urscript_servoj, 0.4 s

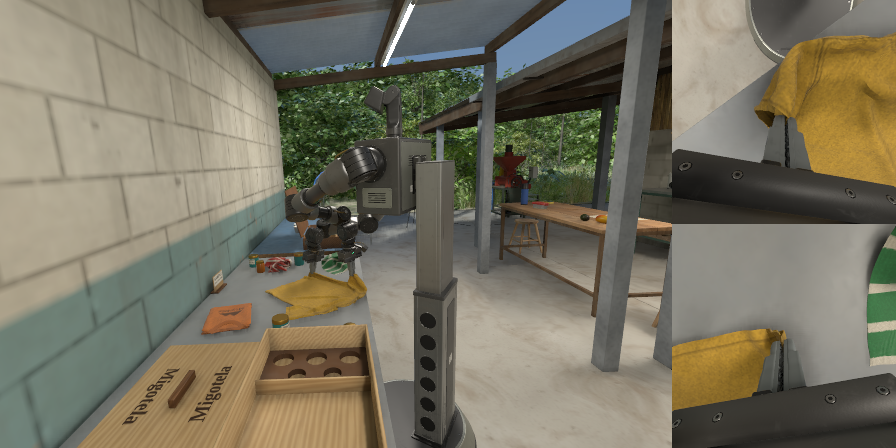R joints 35 -1 -39 61 -53 -79 -77, 553 -56 40, 21 -9 -97, -25 -97 3, 2. L joints 65 -5 -113 104 -70 -29 2, 288 -24 81, -2 -9 -100, 25 96 -9, 2. Torso joints 903. Base. Camera -466 1198 602, 55 -81 -19, -83 -55 -5
servoj([0.6075, -0.0196, -0.6809, 1.0724, -0.9301, -1.3716, -1.3441]) # right
rq_move(249) # right
servoj([1.1429, -0.0817, -1.9740, 1.8099, -1.2168, -0.5056, 0.0395]) # left
rq_move(251) # left
set_torso([0.903])
set_base([0.000, 0.000, 0.0000])

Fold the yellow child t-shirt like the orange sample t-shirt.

servoj([0.6442, -0.0505, -0.7890, 1.0507, -0.8592, -1.4002, -1.3243]) # right
rq_move(251) # right
servoj([1.1753, 0.1679, -1.9351, 2.0044, -1.1120, -0.5233, -0.0966]) # left
set_base([0.000, 0.000, -0.0004])
